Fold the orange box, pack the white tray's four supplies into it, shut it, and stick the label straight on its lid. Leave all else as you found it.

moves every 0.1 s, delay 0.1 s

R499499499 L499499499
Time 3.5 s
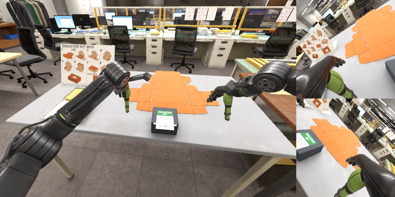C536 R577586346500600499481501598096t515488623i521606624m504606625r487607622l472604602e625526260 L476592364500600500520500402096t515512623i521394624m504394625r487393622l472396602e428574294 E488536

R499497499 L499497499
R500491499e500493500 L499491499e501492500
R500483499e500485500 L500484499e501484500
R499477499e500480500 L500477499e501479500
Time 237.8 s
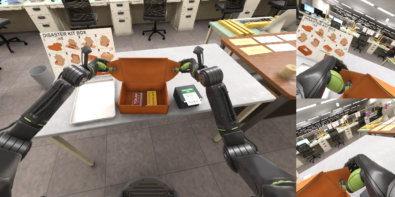C550 R539595380431553549558500582027t515524624i521567625m504566625r487570621l473566609e581611275 L456596382570553548556500417025t515475624i521435625m504435625r487436622l472429610e398593277 E500550

Rt500503500i500496500m500496500l500495500 Lt500496500i500505500m500505500r500500499l500506500
Rt500503500i500496500m500496500l500495500 Lt500496500i500505500m500505500l500506500
Rt500503500i500496500m500496500l500495500 Lt500496500i500505500m500505500l500506500
Rt500503500i500496500m500495500l500495500 Lt500496500i500505500m500506500l500506500
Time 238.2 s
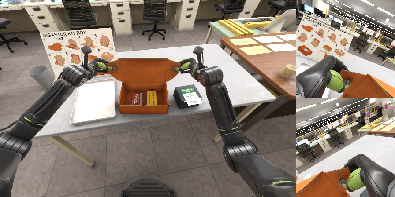C550 R539595380431553549558500582018t515528624i521561625m504561625r487572621l473559609e581611275 L456596382570553548556500417013t515470624i521442626m504442626r487437621l472438610e398593277 E500550

Rt500498500i500496500m500495500l500495500 Lt500496500i500506500m500506500l500506500
Ri500496500m501500500l500496500 Lt500498500i500506500m500505500l500507499
Ri500496500m500501500l500497500 Lt500497499i500502499m500501499l500507499
Ri500495500 Lt501490497i500503498m500502498
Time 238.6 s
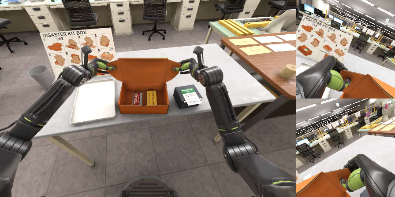C550 R539595380431553549558500582016t515527624i521556625m504559625r487572621l472554609e581611275 L456596382570553548556500417006t515468624i521448626m504447626r487437621l472447609e398593277 E500550

Ri500495500 Lt502483494i500505496m501503497r501501500
Rt500501500i500498500m500499500l500501500 Li500505497m501505497
Rt500506499i500499499m500498499l500501500 Lt502486496i500505498m501507497r500503499l500501500
Rt501512498i500496498m500497499r500499500
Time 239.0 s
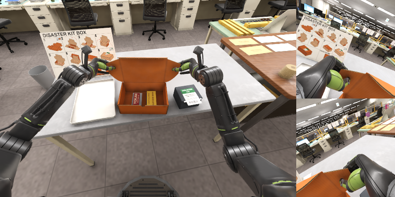C550 R539595380431553549558500582012t515528624i521553625m504558625r487572621l473554609e581611275 L456596382570553548556500417001t515464623i521450623m504446625r488437621l472449609e398593277 E500550

Rt501516496i499494497m500496498r500498500 Lt502488496
Ri499494497 L500498499t502487496i499506498m500508497l500501500
Rt500507498i499494498m500496499l500498500
Rr500499500
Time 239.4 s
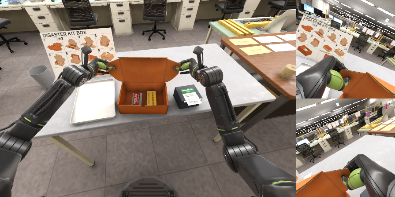C550 R539595380431553549557500582002t516537622i520551624m504556624r487570621l473554609e581611275 L456596382570553548556500417001t515464624i521450624m504446626r487438621l472450609e398593277 E500550

Rt501507498r500499500l500498500
Rt501509498i500493498m501496499r500499500l500498500
Rt501510497r500499500
Rt501511497i500492498m500495499r500499500l500498500
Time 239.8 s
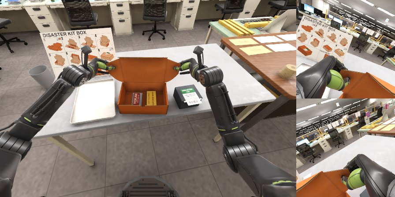C550 R539595380431553549557500582001t515536623i521550625m504555625r487569621l473551609e581611275 L456596382570553548556500417001t515464624i521451624m504447626r487439621l472450609e398593277 E500550

R500499499t501512496i499491497r500498500l500498500 Lt502485495i499506498m500508496l500501500
Rt502513496
R500499499t502515495i499490496m500496499
L501498499
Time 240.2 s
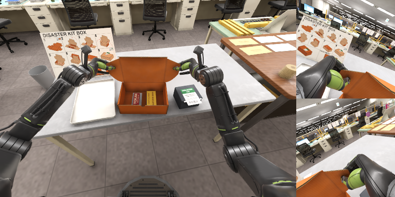C550 R539595380430553548557500582000t515536623i520549625m504553625r487567621l473549609e581611275 L456596382570553548556500417000t515464624i520450624m503447626r487439621l472451609e398593277 E500550

Rr500498500
hold
hold
R498500493500507500500 L502499492500494500500
R496500486500512500500r500499500 L504499486500488500500
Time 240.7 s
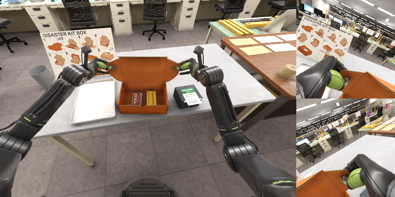C550 R539595379432553551560500580000t515536623i520549625m503553625r487565621l473549609e580612274 L456596381569553550559500419000t515464624i520450624m503447626r487439621l472451609e398594276 E500550

R493500483500514500500 L506499483500486500500
R491500484500514500500 L509498484500486500500
R489500486500513500500e482508496 L512499486500487500500
R487500487500513500500t502512496r500499500e489503500 L514499488500488499500t504487496i500508497m501509496
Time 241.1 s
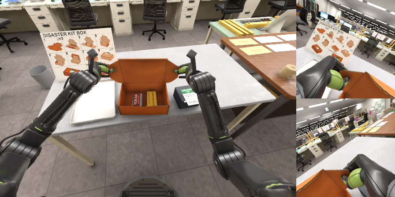C550 R538595374443553562573500568000t515538623i520550625m503554626r487564621l473549609e573616271 L458595376558553562573501431000t514463623i520450625m503446626r487439621l472451609e402599275 E500550

R485500488500513500500e490500503 L517500489500487499500
R483500490500513501500e488498506 L519499490500487500500t504490496i500510495m501510495
R482500492500512501500i499487495r500499500e487497509 L520499492500488500500
R481499495500511500500i499488495m501499499e487494512 L520499495500489499500
